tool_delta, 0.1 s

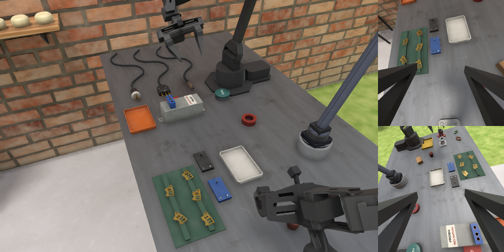R -5 381 772, 34 62 -71, -94 17 -30, 66. L 160 481 323, -29 74 61, 96 20 22, 66. Camera 648, -2 66 75, 100 2 0

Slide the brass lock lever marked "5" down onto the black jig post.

R520509522499495502500 L500500500
